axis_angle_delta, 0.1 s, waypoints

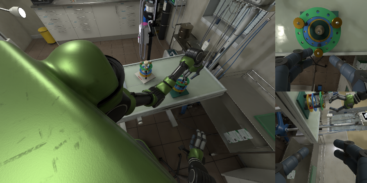R 408 -72 197, 90 40 -17, 16 7 99, 49, tips 0 -34 145, 12 33 146, -12 33 146. L 712 214 218, 0 0 -100, 88 -48 0, 32, tips 0 25 146, 12 -24 147, -12 -24 147. Base. Head 52 57. Camera 77 55 812, 34 43 -84, 79 -62 0

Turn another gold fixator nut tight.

right position: 0.0 0.1 0.0; rotation: -0.40 0.33 -0.86 0.9; thumb: 0.0 0.0 0.0; index: 0.0 -0.1 0.0; middle: 0.0 -0.1 0.0
left position: -1.0 -0.8 -3.2; rotation: 0.02 0.00 1.00 15.7; gripper: 3.2; thumb: 0.0 -0.1 -0.1; index: 0.0 0.0 0.0; middle: 0.0 0.0 0.0
base: 0.0 0.0 0.0
head: -1.0 0.2
